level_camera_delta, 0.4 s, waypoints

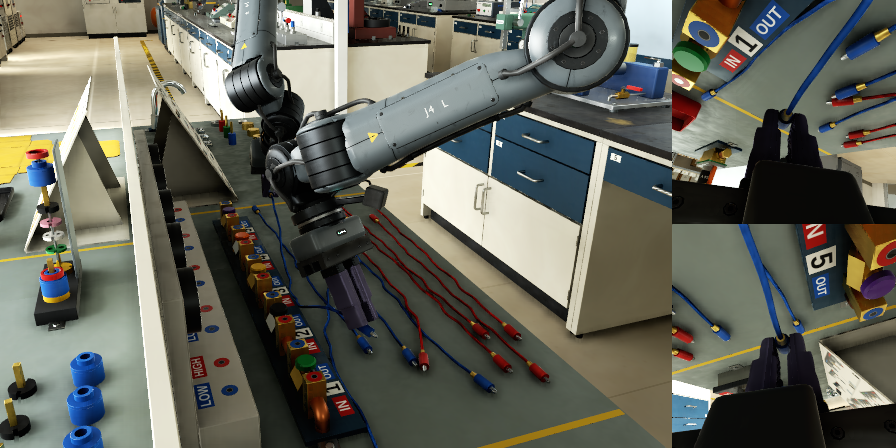R -133 410 1166, -19 83 52, -97 -9 -22, 12. L 30 409 674, 38 84 -39, 64 7 77, 11. Base. Camera 493, 0 39 92, 100 0 0

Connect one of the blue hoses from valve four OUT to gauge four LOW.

R483434458451520504488 L473435501519481545489 B500500500
